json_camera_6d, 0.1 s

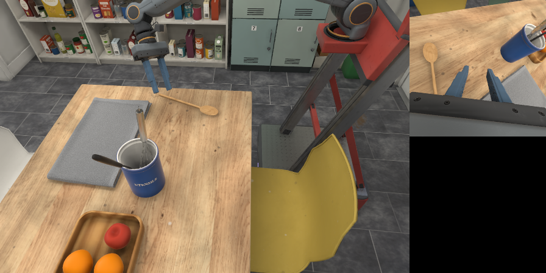R -160 -180 1009, 29 95 12, -75 30 -59, 46. Camera 779, -4 -67 -74
{"arm": {"position": [-0.160, -0.180, 1.009], "rotation": [0.601, -0.081, -0.795, -0.747, 0.299, -0.595], "gripper": 0.046}}

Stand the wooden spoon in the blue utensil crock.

{"arm": {"position": [-0.160, -0.194, 1.038], "rotation": [0.678, 0.019, -0.735, -0.681, 0.392, -0.619], "gripper": 0.046}}
